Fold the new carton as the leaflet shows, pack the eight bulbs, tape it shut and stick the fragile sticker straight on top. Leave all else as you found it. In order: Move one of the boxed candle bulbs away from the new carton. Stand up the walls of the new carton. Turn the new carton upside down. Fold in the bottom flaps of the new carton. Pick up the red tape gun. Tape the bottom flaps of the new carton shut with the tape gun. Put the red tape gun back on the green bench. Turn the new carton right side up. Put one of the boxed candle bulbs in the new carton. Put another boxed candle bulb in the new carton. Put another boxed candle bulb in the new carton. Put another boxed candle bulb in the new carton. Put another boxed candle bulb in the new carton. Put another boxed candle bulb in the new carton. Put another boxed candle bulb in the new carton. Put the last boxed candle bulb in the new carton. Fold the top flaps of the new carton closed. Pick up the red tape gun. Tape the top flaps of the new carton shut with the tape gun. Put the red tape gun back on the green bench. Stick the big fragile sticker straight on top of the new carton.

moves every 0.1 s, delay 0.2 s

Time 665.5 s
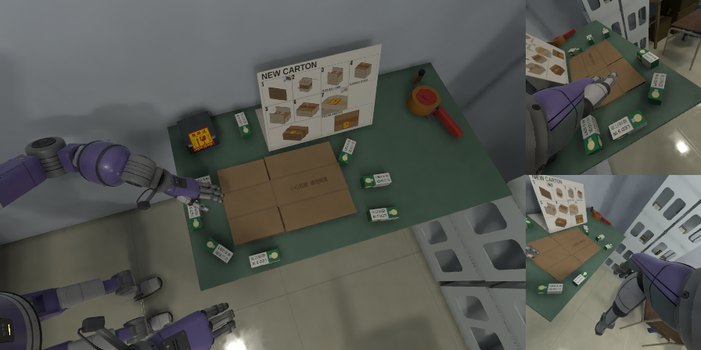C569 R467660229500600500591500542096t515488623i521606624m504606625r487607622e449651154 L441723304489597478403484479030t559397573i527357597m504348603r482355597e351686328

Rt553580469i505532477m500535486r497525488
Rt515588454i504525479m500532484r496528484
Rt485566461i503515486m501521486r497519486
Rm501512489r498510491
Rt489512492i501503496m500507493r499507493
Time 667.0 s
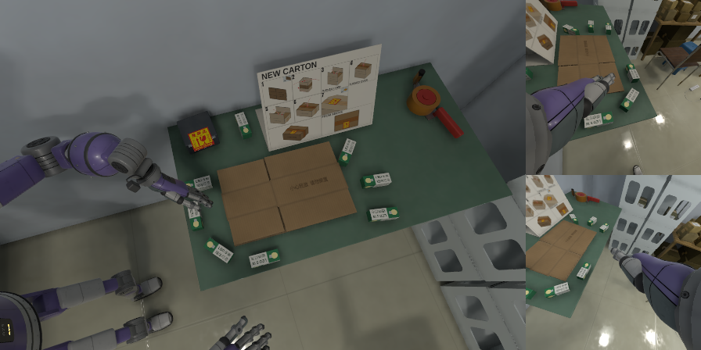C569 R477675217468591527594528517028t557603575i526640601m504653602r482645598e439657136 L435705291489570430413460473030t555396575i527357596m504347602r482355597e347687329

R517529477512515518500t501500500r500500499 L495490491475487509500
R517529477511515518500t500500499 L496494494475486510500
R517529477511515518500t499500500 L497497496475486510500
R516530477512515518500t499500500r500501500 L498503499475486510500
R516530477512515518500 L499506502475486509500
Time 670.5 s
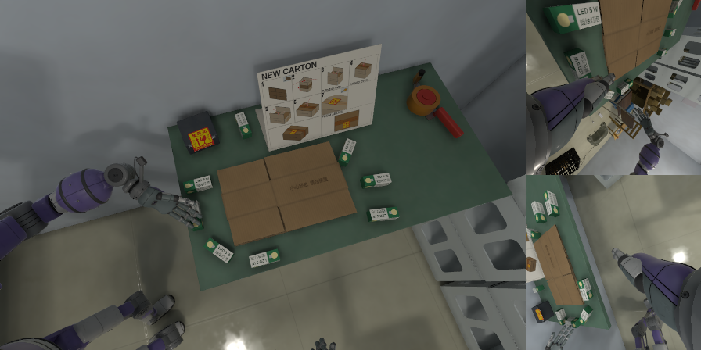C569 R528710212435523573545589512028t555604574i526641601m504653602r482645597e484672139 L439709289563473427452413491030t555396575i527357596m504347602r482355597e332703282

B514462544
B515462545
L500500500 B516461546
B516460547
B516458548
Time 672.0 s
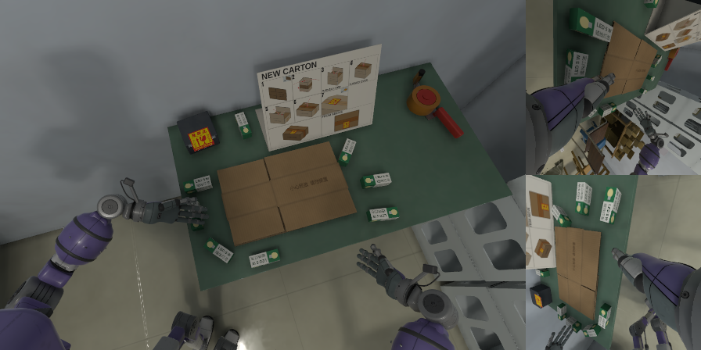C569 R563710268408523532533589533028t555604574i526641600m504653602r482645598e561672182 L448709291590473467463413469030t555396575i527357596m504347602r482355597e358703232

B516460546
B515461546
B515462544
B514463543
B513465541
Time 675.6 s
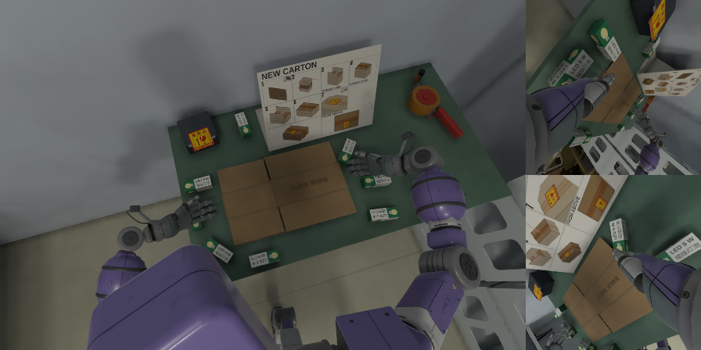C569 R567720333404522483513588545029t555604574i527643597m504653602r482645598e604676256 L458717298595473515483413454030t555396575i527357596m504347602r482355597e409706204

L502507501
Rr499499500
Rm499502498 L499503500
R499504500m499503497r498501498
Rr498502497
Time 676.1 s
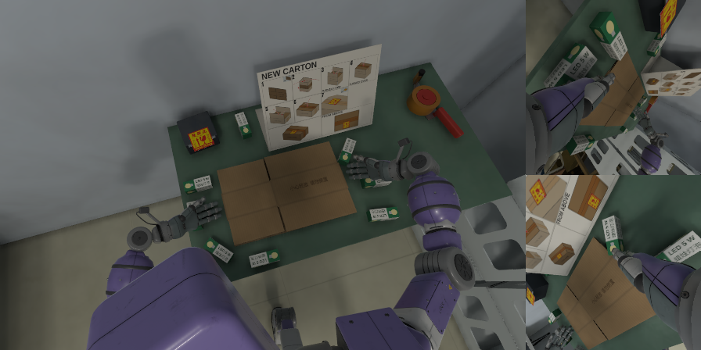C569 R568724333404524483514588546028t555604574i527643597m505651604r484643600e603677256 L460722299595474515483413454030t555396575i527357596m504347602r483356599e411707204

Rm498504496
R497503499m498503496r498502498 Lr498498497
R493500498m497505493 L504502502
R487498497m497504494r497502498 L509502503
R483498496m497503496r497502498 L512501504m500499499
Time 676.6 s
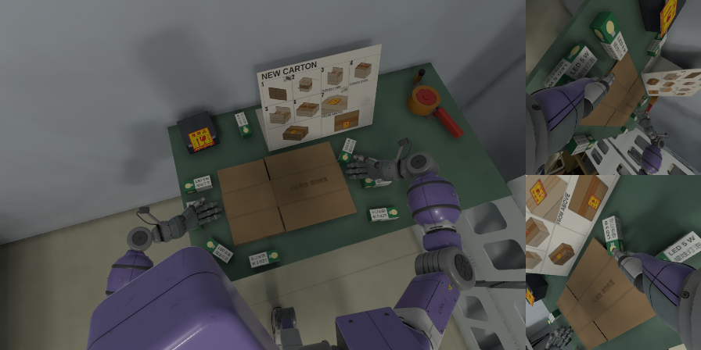C569 R567724333404524484514588546029t555604574i527643597m505653603r483644598e604677255 L461722299595474515483413454030t555396575i527357596m504347603r483357599e411707205

R482498495m497502498r500501499 L512500503
R485496495 L509500502m500499498
R486494496m498500500r502498503 L507501501m500500499r498498497
R487493497m499498502r502497504 L506501501r498498498
R486491497m499495507r502496505 L506501501
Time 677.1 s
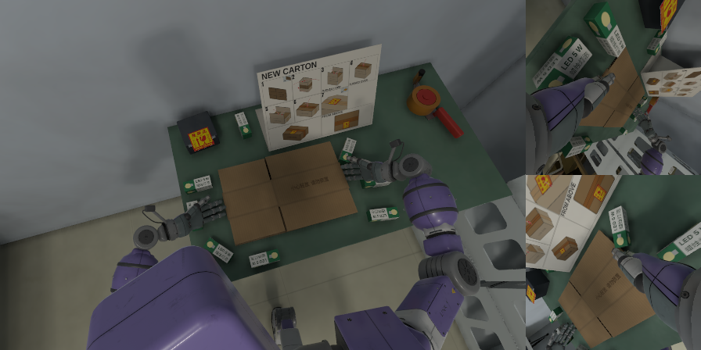C569 R561722331405525484515588546033t555604574i527643597m503661592r481650590e606677252 L465722300596475516485412454030t555396575i527357596m505346601r483357598e412708205

R485490496m499492511r502494508 L507501501m499501501
R485489496m500490514r502492511 L507502501m499500500r498497496
R485487497m500489516r503491513 L507502501r498496496
R486484498m500487517r503490514 L508502501
R487479498m500484521r502488516 L507503500m499501503
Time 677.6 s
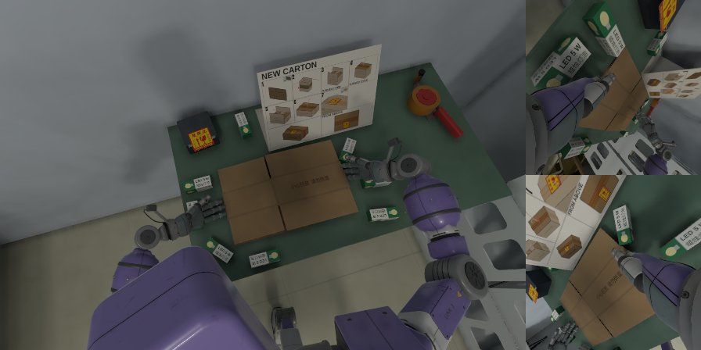C569 R558718330405528485518587546034t555604574i527643597m504663588r481653586e608675251 L465722301596477517487412455030t555396575i527357596m505345600r482356598e411707205

R488474497m499483521 L505503500m498502504r500496495
R486473497m499482521r502487516 L504503500m498502503r500495493
R485473497m499482520r502487515 L503503500m498501501
R483474496m498486516r501485515e502494502 L503503500m497502502r500495494
R481474495m498485515r501486514e501494502 L502503499m497502502
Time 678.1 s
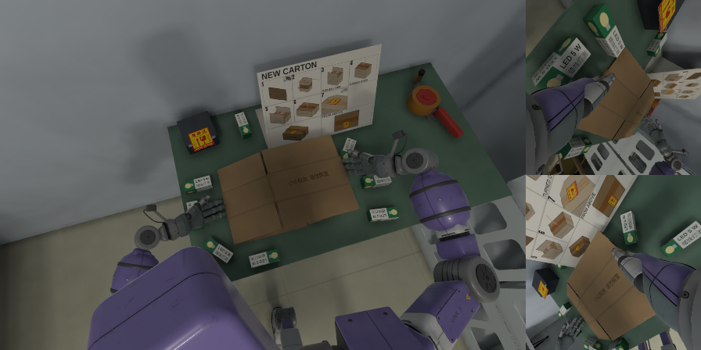C569 R557705330405529486519586547031t555604574i527643597m505656598r483647595e610670250 L465721301596478517488412454030t555396575i527357596m506345600r482356598e411707205

R480476494m497486513r500488511e500496503 L502503499
R478477494 L501503499m497503504r499497495
R476480493 L501503499m497504504r499497496
R476481493m496491507 L501502499m496504504r498496494
R477481494m498496503r498502499 L500501499m496502502r497495493
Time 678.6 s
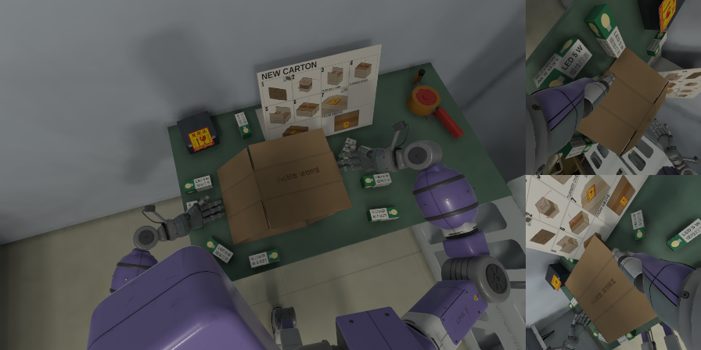C569 R549692328405526484516587546024t555604574i527643597m504644611r484634608e612666251 L464722300596476516486412454030t555396575i527357596m505346602r484356599e411707205

R478481494r499507494 L498501499m499501502
R473483493m500502499r499509492
R469486492m501503498r500508492 Lm501501501r496495494
R464489490m502503498r500506494 Lr496495494
R462491489t498501500m502501500
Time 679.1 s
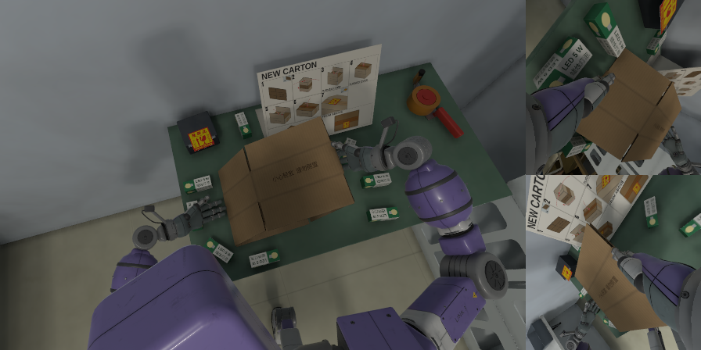C569 R536683324404524484514588545026t556603574i527644596m502645610r482642601e611666253 L464722300595474515483413454029t555396575i527357596m502347603r484356597e412708205

R462495489m502502499 L499502499m502502501r496495494
R462497490m502502498 Lr496496495
R462501491m501501499r500500499 Lm502502502r495496495
R464504491m500503496 Lm502501501r495495494
R465508490t501500500r500499500
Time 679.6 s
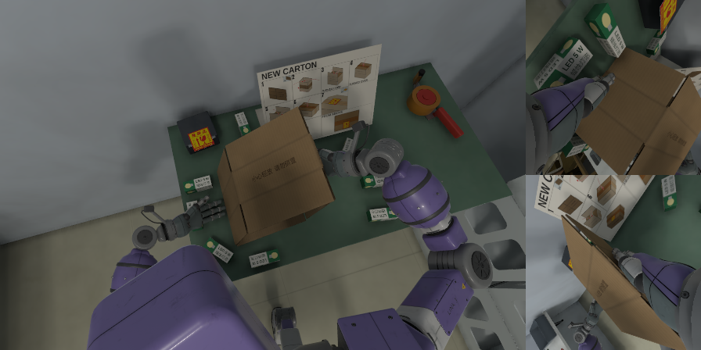C569 R517680319404523483513588545028t555604574i527644596m505650606r482645598e605669259 L464722300595473515483413454029t555396575i527357596m504348602r483356598e412708205

R465510490r500500501
R466513491 L499502499m501500501r495495493
R472513493t501499500m500501499 L500501499498500501500
R498503500r500500499e501498500 L505499501496497509500r494494492
R527490507t500500501r500502498 L511497502494493517500r494495493
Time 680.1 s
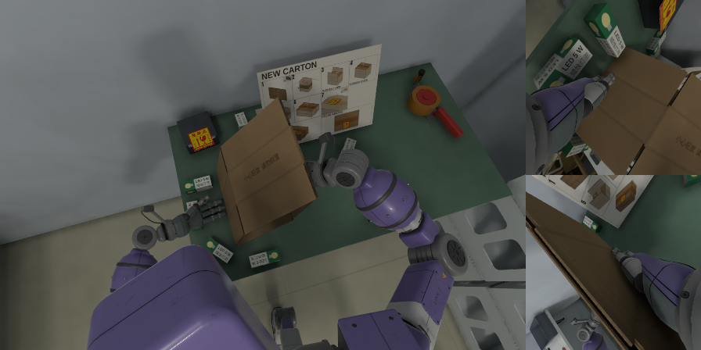C569 R500686314404523483513588545029t556604574i527644596m504653602r482645598e598676263 L464721300595474515483413454029t555396575i527357596m505347603r483355598e412708205

R545485512 L514495502494490522500r495494492
R548489513r500501498 L515494501494489522500m499499499r496494492
R547494513r500502498 L512496501499490519500
R543500511501500501500 L510498500506491516500m499499499r500498497
R529513504510502502500r500501498 L510500498513492514500r504503504
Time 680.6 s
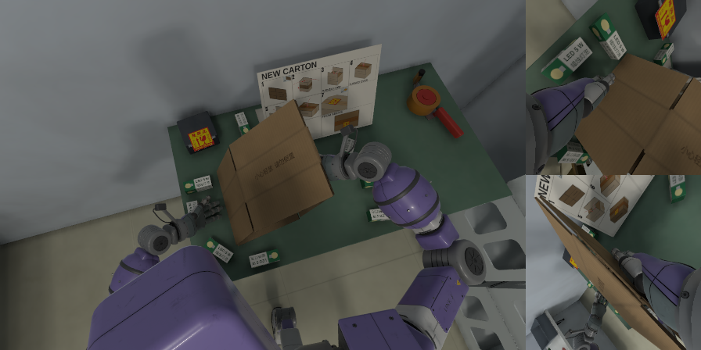C569 R519681319404523483513588545030t556604575i527644596m504654602r483644599e606669258 L470721302595507531519410461029t555396575i527357596m505347603r478350591e406703205

R512526496519504502500t499501500r500502498 L509501496518492512500r504504506
R501534490524505503500 L507503495521493510500r503505506
R497535489525505503500r500501498 L506504495521494510500
R496537489525505503500t501500499r499502498 L506505495521494510500
R496538489526505503500t501500499 L507505495522493510500
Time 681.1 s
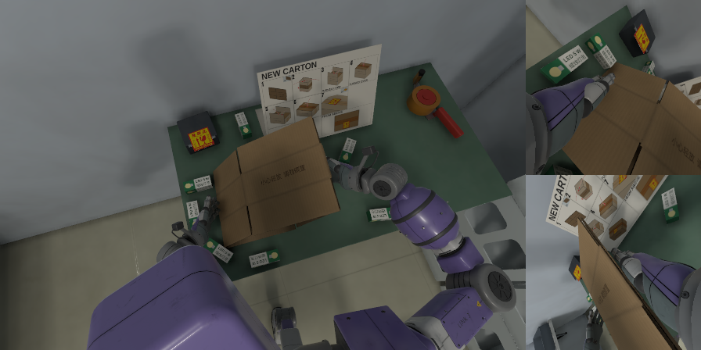C569 R526693318402521496512571569029t555604575i527644596m504654602r483645598e615668243 L474722300587515547543432441030t555396575i527357596m504347602r482355597e413709195

R497537489525505504500 L507505496521493510500
R496538488526505504500 L507506496521493510500r500500501
R497537489525506504500 L507505496521493510500r500500501
R497538489525506504500t500500501 L506506495522493510500
R497537490525505504500 L506506495521493510500r500501500
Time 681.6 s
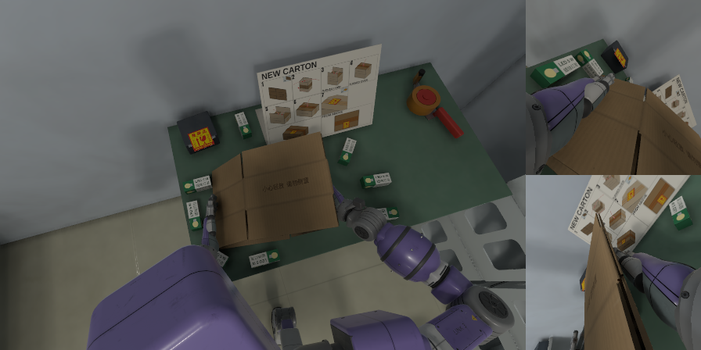C569 R525713313402513512516534593029t555604573i527644596m504654602r482645597e614680229 L477724299578510561561468428030t555396575i527357596m504347602r482355597e433715180

R496536491524505504500 L506506495520493509500r500499499
R497523494515503502500t501499501 L505504497513496506500r500500499
R498508498505501501500
Rt502499501
hold
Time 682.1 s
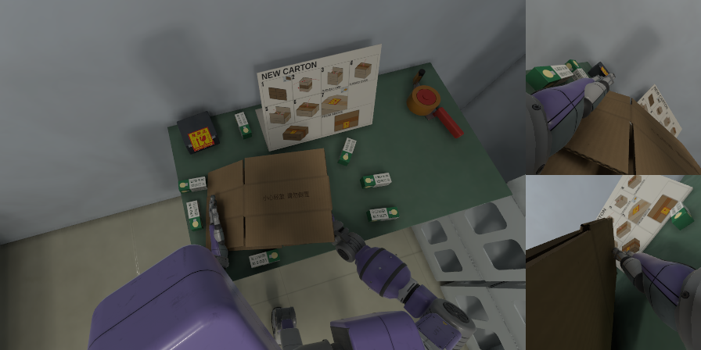C569 R523726310402502521521504598029t555604574i527644596m504654602r482645597e606692225 L480726297572503569569496428030t555396575i527357596m504347602r482356598e451716174

hold
hold
Rt499500500
R501500499e499503495
R505503495500502500500t501500500e500503490
R509507490500503500500t499500500e501501487
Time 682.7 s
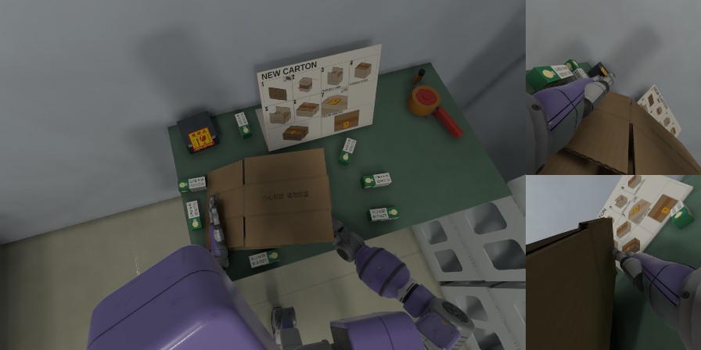C569 R523726310402502521521505598030t556604575i527644596m504654602r482645597e606693224 L479726297572502569569495428030t555396575i527357596m504347602r482356597e451716174

R512509487501503500500t501499500
R513510487500503500500
R512510488500504500500t500499499
R512509487500504500500t503499499 L501498500
R512509487500504500500t505499499 L503487501
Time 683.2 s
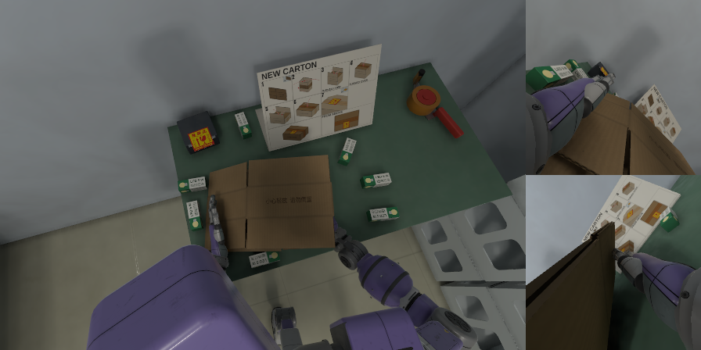C569 R529730305403502526526505596030t554604575i527644596m504654602r482645597e607693218 L479726297572502569569495428030t555396575i527357596m504347602r482356597e451716174

R513509488500504500500t506498500 L505475501499500500500
R513508489500504500500t500501500 L501474502496502498500
R515506489500505500500 L495480502492505496500
R515505489500506499500t497501500 L491486502489508495500
R516504490500507500500 L489491501487509494500e441493520
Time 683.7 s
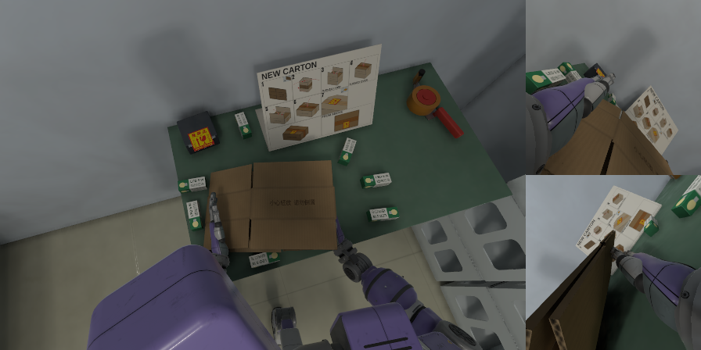C569 R536734299406502533533505594030t557603574i527644596m504654602r482645597e608692211 L480717298573504568568491427030t555396575i527357596m504347602r482356597e445716175

R516504491500507500500t500500501 L488494501486510493500
R516504492500506500500t500500501 L487495501485510493500
R510502495 L486494502485510494500
Rt501500500 L486495502485510494500
R500500500 L486495502485510494500
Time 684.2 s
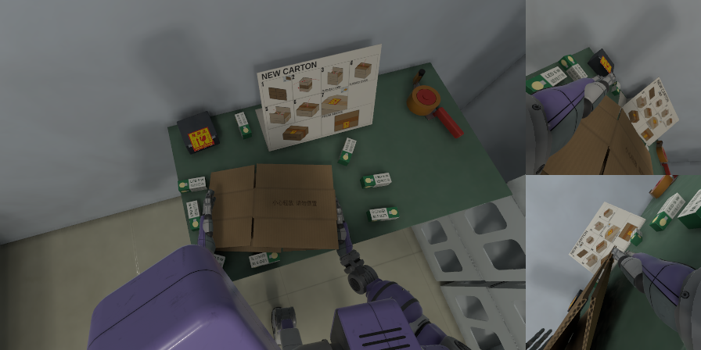C569 R544736295410503543543505590029t555604575i527644596m504654602r482645597e608691203 L475713298584509553553465422030t555396575i527357596m504347602r482356597e415709187

R500500500 L486496501485510494500
Rt501500500 L487496501486510494500
Ri500500501 L487496501486510493500
Rt499500500 L486495502485509493500
L485496502485509494500
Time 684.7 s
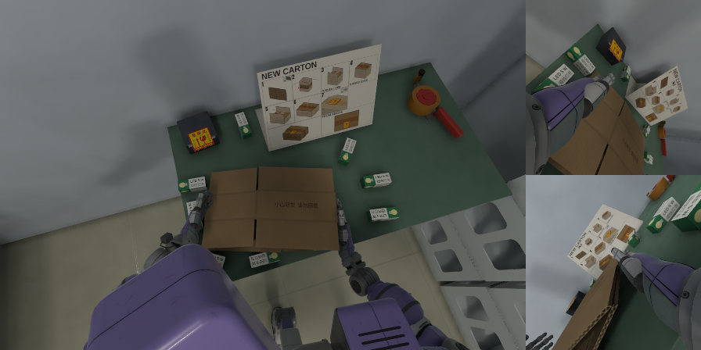C569 R544736294410503543543505590030t557604574i527644596m504654602r482645597e608691204 L468711298593510535534440427030t555396575i527357596m504347602r482356597e392691199

Ri500498502 L486496502485509494500
Ri500497503 L487495501485510493500
L488495501485510493500
Ri501501499 L488495501486510493500
L487495501485510493500
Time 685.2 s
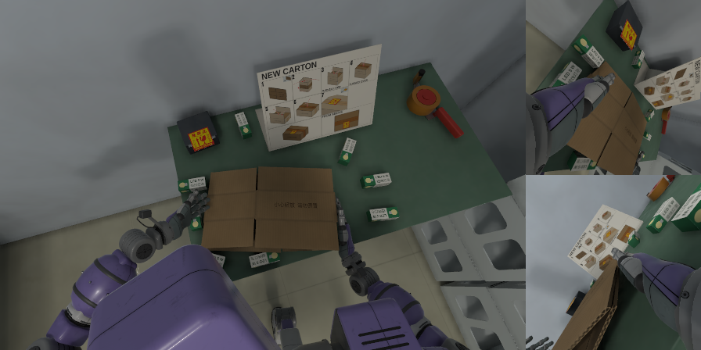C569 R544736294410503543543505590029t555604574i526642599m504654602r482645597e608691204 L461708298598505517514420442030t555396575i527357596m504347602r482356597e386681207

Ri501501498 L488496501486509493500e503498516
Ri500500499 L493497501491506495500
hold
hold
hold
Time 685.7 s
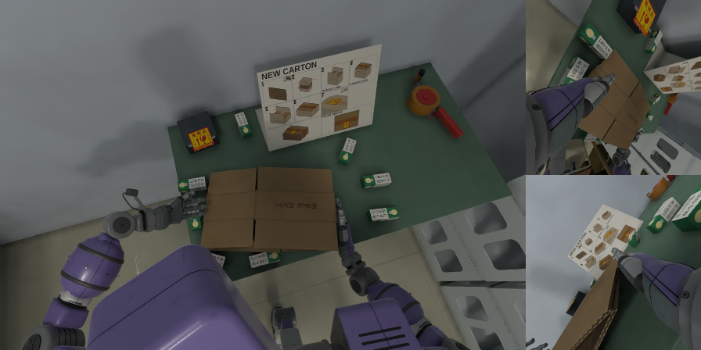C569 R544736294410503543543505590029t555604574i527643597m504654602r482645597e608691204 L456706298600497502498409460030t555396575i527357596m504347602r482356597e387680213

hold
hold
R500498498499501500500 L506507506500500505500
R499497497498502500500 L512514511500500510500
R499497496497502500500 L514517513501500512500
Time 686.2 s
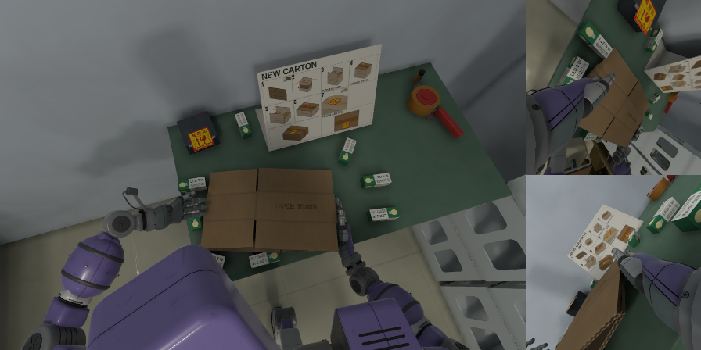C569 R544736294410503543544505590030t555604574i527643596m504654602r482645597e608691203 L456707298600497502498409459030t555396575i527357596m504347602r482356597e387681214

R499497496496502500500 L512516510501500510500
R499497496496502500500 L507515506500500506500
R499496496497501500500 L503513502
R499496496497501500500 L500512500
R499496496497502500500 L501512500
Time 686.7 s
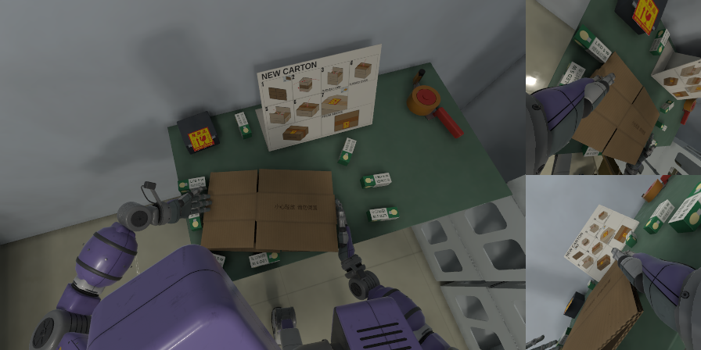C569 R544735292412505546547510588030t555604574i527643596m504654602r482645597e607690198 L462715303599512502512409459030t555396575i527357596m504347602r482356597e391683220

R499497496497502500500 L501512500r500499500
R500497497497501500500 L501512500
R503497503497500500500 L504508501500499500500
R507498509498498500500 L507505501500498500500m499499498r500500499
R511499517498497500500 L511503503499497500500m499499498r499501500
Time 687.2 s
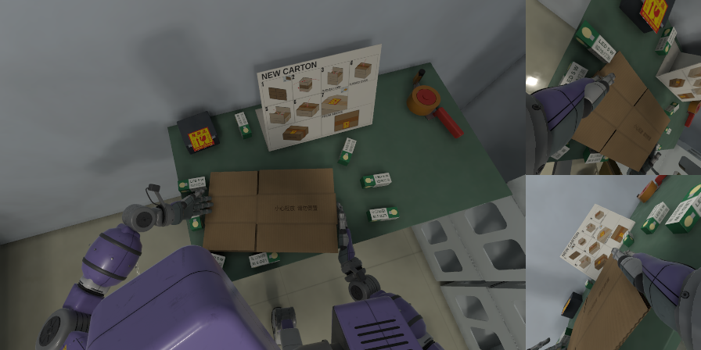C569 R544733291413508548549515586030t555604574i527643596m504654602r482645597e607689193 L462720303599513503513410459029t555396575i527357596m505348604r483357600e392685220

R514499521498495500500 L514503504499496499500m498498497r499499499
R515498522498495500500r501500500 L515501504500495498500r499497497
R515497521498495500500r500502498 L515501504500495498500m498499499
R515498522498495500500 L516501504499494498500m498499500r499498497
R514498523498494500500 L517502505499494498500r498498497
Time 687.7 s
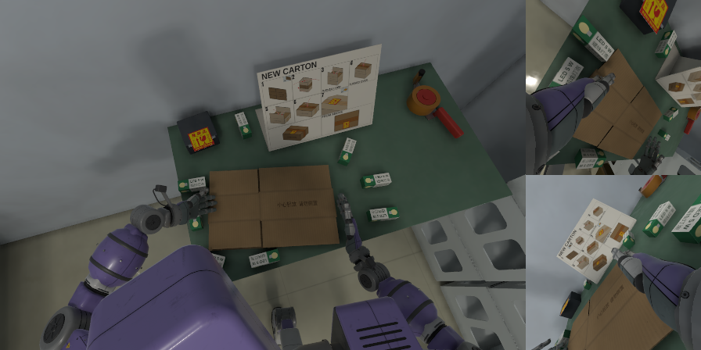C569 R550732299409510541542518589030t555604574i527643596m504654602r482645598e614682208 L467721305599514510517410460030t555396575i527357596m505347602r483356599e394686221

R514498523498494500500r500499500 L518502505499494498500m498499499
R514498523498495500500r500499501 L518503505500495498500
R514499522498495499500r500498502 L517503505500495498500m498500499r497499499
R513498521498495499500 L516503505499495498500m500498497
R511499518499496499500 L515503504499496497500m501498498r495500499
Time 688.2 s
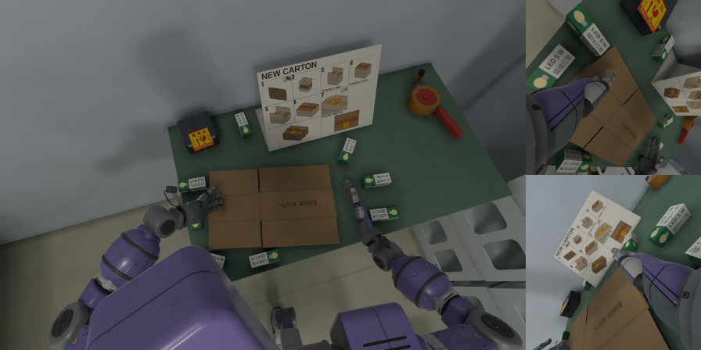C569 R557731311406511532533521592030t555604574i527643596m504654602r482646596e618675224 L474721308597515520522410462029t555396575i527357596m503348604r485354596e396689223

R508499514499497500500 L512503502500497497500r495500500e505505502
R505499508 L509503501500498497500m501497497r494501500e503503501
Lm500500499
R500501501 Lm500499499r494501501
Lm499499498r494500500
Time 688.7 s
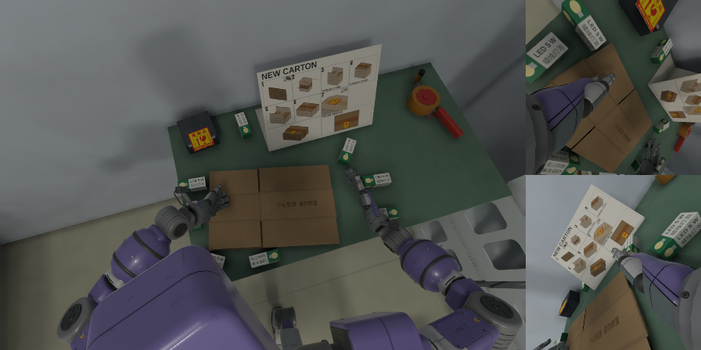C569 R561730317404512526528523593030t555604574i527643596m504654602r482645597e618673229 L479720310595515527525410463030t555396575i527357596m505346602r484355597e398690225

R499500500 L502502498m500500499
R498500498500500498500 L501494498m499503503r494501500
R496501496500501497500 L499486499499500498500m500501500
R494501494500502497500 L489483501499501503500m500501500r499500500
R494502493500502497500 L478489501499502508500m500495494r503499500
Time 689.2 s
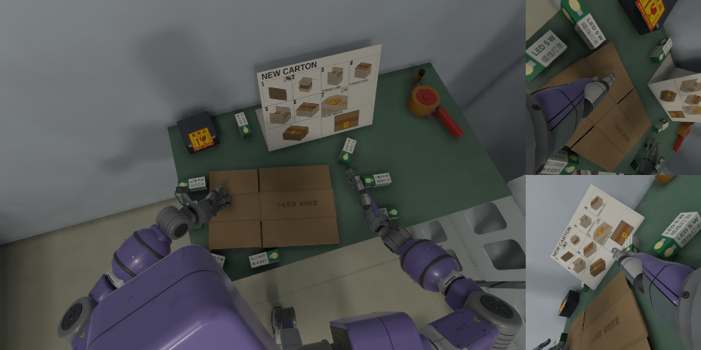C569 R560730317404513526529522593030t555604574i527643596m504654602r482645597e618672229 L479719310595514526524410463028t555396575i527357596m504351607r479356597e398689225

R494502493500501496500 L471494502499502512500r504500500
R494502493501501496500 L470497502498502513500
R495502494501502497500 L474500502498502512500r502500500
R495502494501502497500 L479505501499501509500m500501500
R494502494500502497500 L487510500499500506500
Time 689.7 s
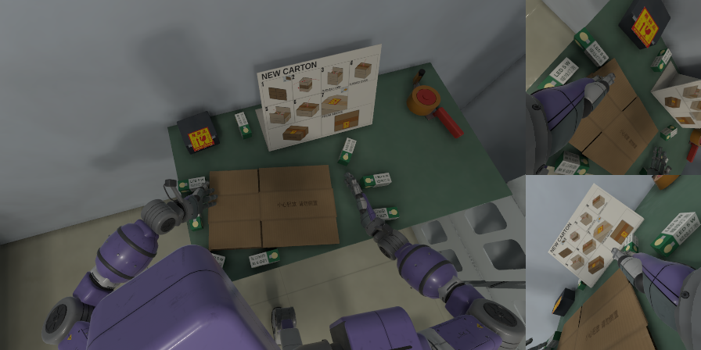C569 R557731313406519529533519592030t555604574i527643596m504654602r482645597e618674224 L467715311592531523538414465029t555396575i527357596m504349605r482356597e393682226

R494502494500502497500 L495513500m500501500
R494502494500502497500 L500514500500500500500m500495494
R494502494501502496500 L500514500
R494501494501501496500 L499512500
R495501493500501497500 L500510500
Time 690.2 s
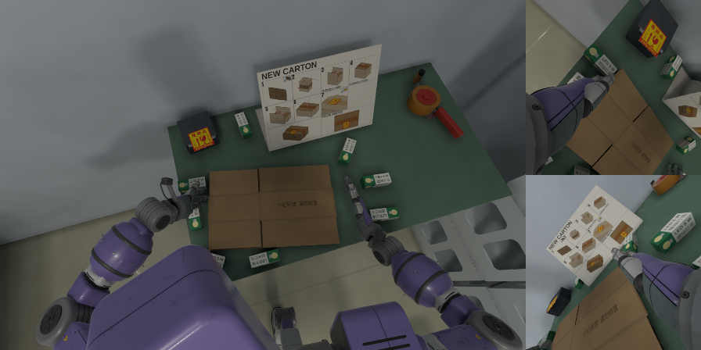C569 R555733311409524533537517591030t555604574i527643596m504654602r482645597e617678217 L463721311590537522543417466027t555396575i527357596m504352608r482355597e393682225

R495502494500502497500 L500509500m500496495
R495502494500502497500 L500508500
R497501496 L500505500
hold
Lm500501500
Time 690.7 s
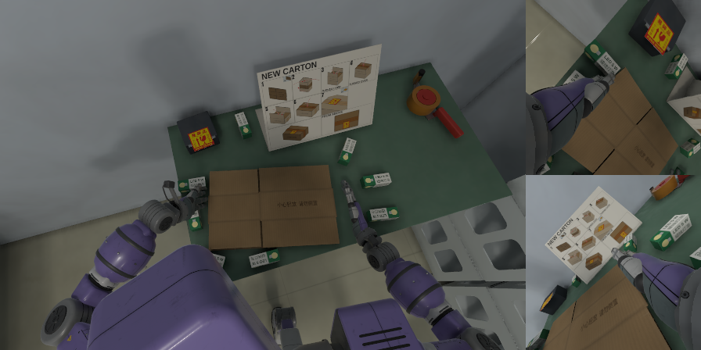C569 R552733307411529536541514590030t555604574i527643596m504654602r482645597e613684209 L463726311590537522543417465028t555396575i527357596m504350606r483355597e394684225

hold
R500499501499500500500 Lm500496495
R501495502493500502500
R502491502486500504500
R503488502482500504500
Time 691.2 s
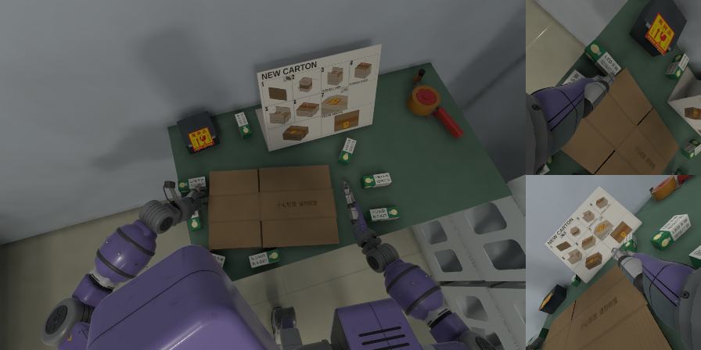C569 R552733308411530535541515590030t555604574i527643596m504654602r482645597e614683209 L463726311590538522543417466028t555396575i527357596m504351607r483356598e394684225

R503488502482500504500e509485507 Lm500501500r499499500
R503487503482500505500e511481512
R503488503482500505500e512476517 Lm500497496e498497501
R503488503481500505500e512473520 Lm500495493r499501500
R503488503481499504500 Lm500494493r499501501
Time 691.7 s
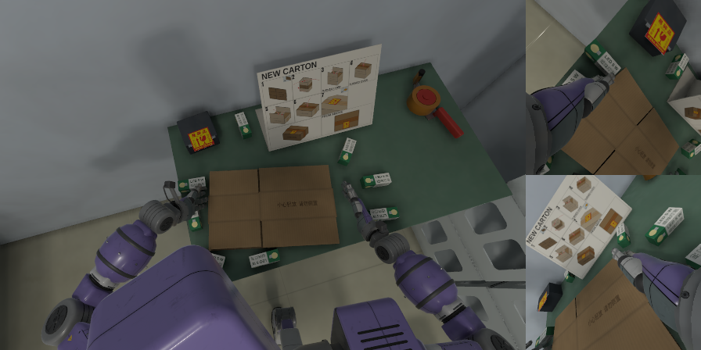C569 R554727308409532526539545580030t555604574i527643596m504654602r482645597e619674214 L463726311590538522543417466027t555396575i527357596m504352609r483355598e393684225

R503488503482499504500 Lm500496495r499500500
R503488503482500504500 Lm500501500r498499498
R502488502482500505500 Lm500501500r498498497
R503489502482500505500 Lm500496495
R502491502483500504500
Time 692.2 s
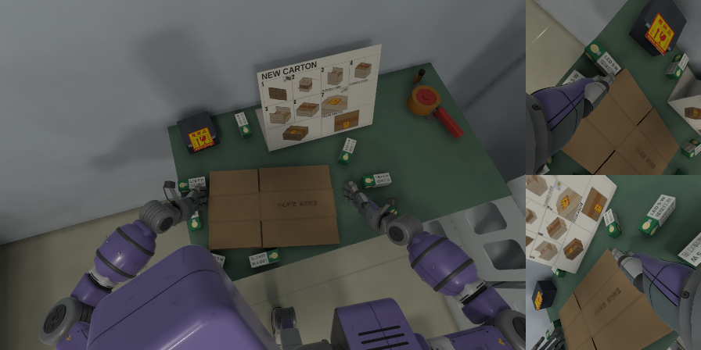C569 R555721309406532515534572560030t555604574i527643596m504654602r482645597e622662224 L463726311590538522543417466027t555396575i527357596m504351608r483356598e393683225

R501495503484500504500
R499506502
R496516501497499501500 Lm500501500
R496518499
R497513500 Lm500497496
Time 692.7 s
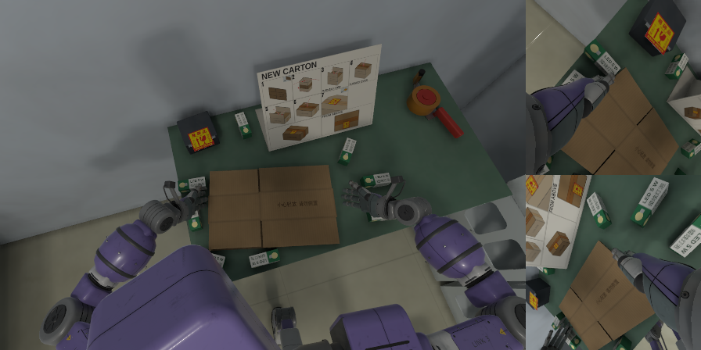C569 R555720310404528507529587541030t555604574i527643596m504654602r482645597e621665229 L463726311590538522543417466028t555396575i527357596m504349605r483355598e393683226

R497506500 L503501500m500495493
R496502500 L506500500m500494493
R495501500 L509500500m500496495
R496500501 L510500501m500501500
R499500505499499500500 L509500501500499499500m500498497
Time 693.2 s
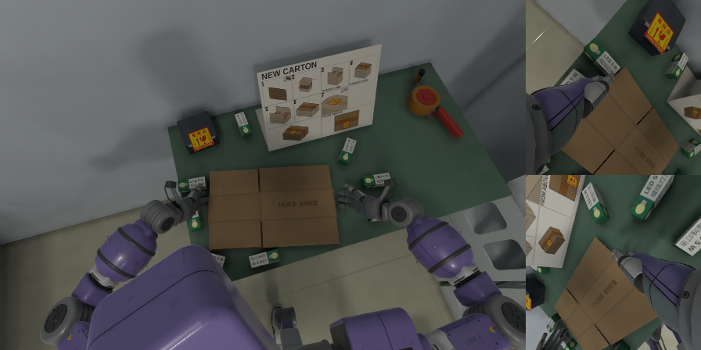C569 R553724310404528507529587541030t555604574i527643596m505654602r482645597e620668229 L464726311590538523544417466029t555396575i527357596m504349605r482354595e394684226

R503500510499498500500 L508500502500498499500m500497496r499501501
R505500516500496500500 L508500503500497499500m500496494r499501502
R506500519500495501500 L508500504500496499500m500497495
R507500521500495501500 L509500504500495499500m500497495r500501502
R507500522500495500500 L509500504500495499500m499498495r501502503
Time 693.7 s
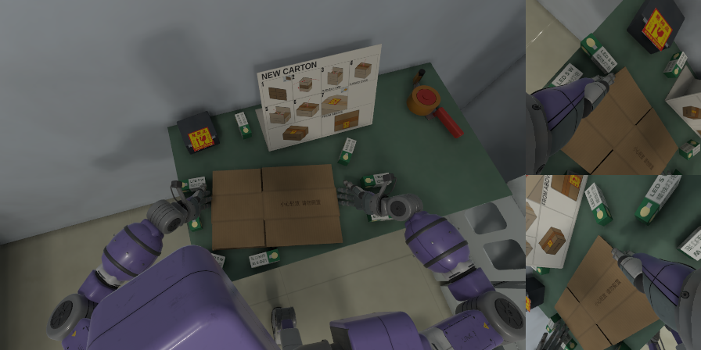C569 R554724314404529503527587542030t555604574i527643596m504654602r482645597e616674233 L468726312589538526545417467029t555396575i527357596m505348604r481354596e396685228

R507501523501494500500m500499501 L510500505500494499500m499498495r501501501
R507501523501494500500 L510500505500494499500m499499496r502503503
R507500521500495500500 L509500505500494500500m500499500r501502502
R506500520500495500500 L509500505500495500500m500502504r501501500
R505500518500496500500 L508500504500496499500m500502504
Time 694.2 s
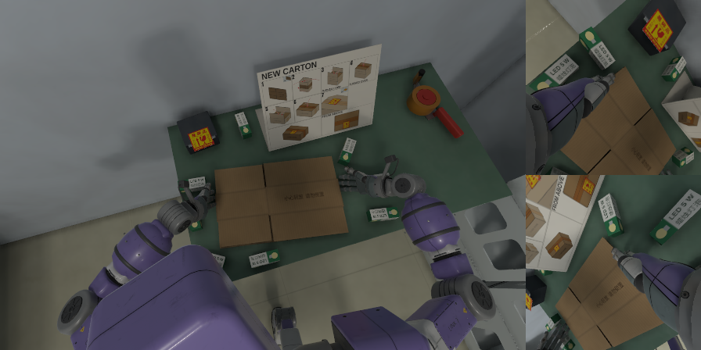C569 R558724325404528493523587544029t555604574i527643596m504653602r482645598e609680244 L472726314586538534548417472030t555396575i527357596m504346599r482355598e400689230

R503500515500496500500m501500500 L505500502501497498500m500501502r500500499
R503500508 L499499497502500495500r500501501
R503500502500499501500 L493498492502503491500m500499499r500499500
R504500498 L489497489502505489500m500501500r500500501
R504500498500500501500 L489497489503505488500
